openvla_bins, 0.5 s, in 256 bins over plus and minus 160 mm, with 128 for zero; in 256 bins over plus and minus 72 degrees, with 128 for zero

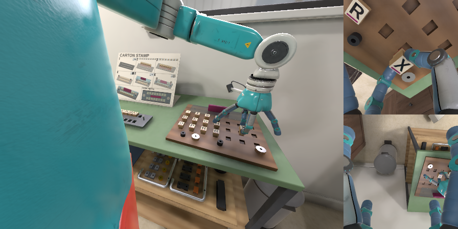R 377 -106 -57, 0 87 50, -50 -43 75, 126, tips 0 -73 123, 72 0 123, 0 72 123, -72 0 123. L 230 42 368, 1 86 51, 37 -47 80, 18, tips 0 16 123, 87 0 115, 0 -16 123, -87 0 115. Base. Head 60 30. Camera 290, 0 -87 -50

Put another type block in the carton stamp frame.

128 128 128 128 128 128 255 128 128 128 128 128 128 128 128 128 128 128 128 50 102 152 127 127 127 7 128 128 128 123 128 131 128 128 128 133 128 131 128 128 128 128 128
